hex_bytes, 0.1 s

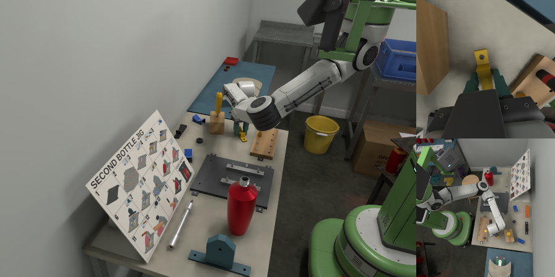R 189 780 1189, 0 100 0, 95 0 32, 36. Base. Camera 797, 2 57 82, 100 -4 0

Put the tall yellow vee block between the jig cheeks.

8008058048008008009D0800800800
